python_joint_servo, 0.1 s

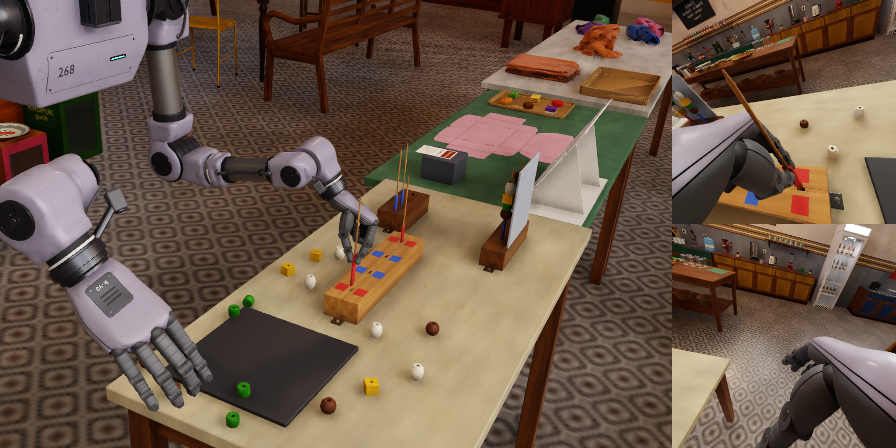R joints 18 40 108 46 -82 35, 550 -401 334, 4 37 -93, 97 -23 -6, 96, tips 15 -12 123, 26 105 124, 5 106 125, -16 106 122, -40 102 103. L joints -4 5 107 -2 -67 37, 468 299 127, 8 -25 -96, -87 -49 5, 0, tips 14 -38 124, 21 -51 126, 5 -44 65, -12 -42 57, -28 -39 52. Torso joints 590. Base. Camera 1034 -967 857, -40 81 -43, 89 46 6
right.servo_j([0.317, 0.702, 1.886, 0.811, -1.435, 0.612])
right.gripper.move(0.096)
right.move_thumb(0.015, -0.012, 0.123)
right.move_index(0.026, 0.105, 0.124)
right.move_middle(0.005, 0.106, 0.125)
right.move_ring(-0.016, 0.106, 0.122)
right.move_little(-0.040, 0.102, 0.103)
left.servo_j([-0.071, 0.088, 1.873, -0.027, -1.172, 0.642])
left.gripper.move(0.000)
left.move_thumb(0.014, -0.038, 0.124)
left.move_index(0.021, -0.051, 0.126)
left.move_middle(0.005, -0.044, 0.065)
left.move_ring(-0.012, -0.042, 0.057)
left.move_little(-0.028, -0.039, 0.052)
torso.move(0.590)
base.move(0.000, 0.000, 0.000)

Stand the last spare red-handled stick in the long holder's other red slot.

right.servo_j([0.318, 0.701, 1.886, 0.810, -1.436, 0.612])
left.servo_j([-0.088, 0.079, 1.854, -0.045, -1.118, 0.642])
left.move_thumb(0.017, -0.046, 0.122)
left.move_index(0.020, -0.044, 0.123)
left.move_little(-0.027, -0.039, 0.052)
